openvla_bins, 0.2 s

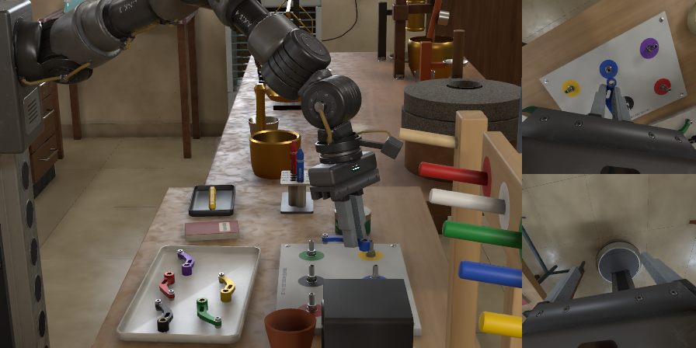R -606 1 1302, 2 95 31, -100 3 -1, 110. L 142 95 1312, 18 97 17, -67 25 -70, 12. Camera 572, -2 -95 -31

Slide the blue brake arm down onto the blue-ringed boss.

128 128 128 128 128 128 255 137 136 127 128 131 129 0
